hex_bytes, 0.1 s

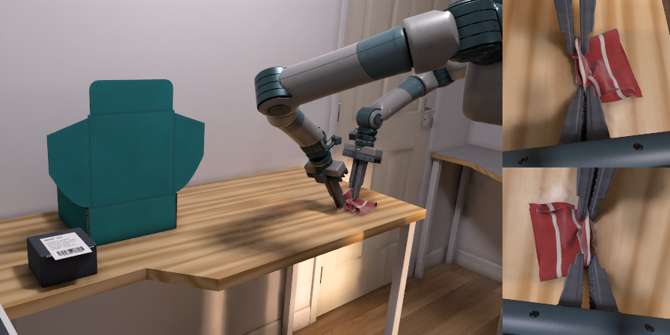R 378 515 1557, -13 98 -15, -63 3 77, 9. L 322 526 1498, 46 84 29, 69 -14 -71, 3. Base. Camera 547, 2 27 96, 100 -6 0

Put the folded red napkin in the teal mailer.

7FD7F9805800800800F46800800800800800800FFF800800800
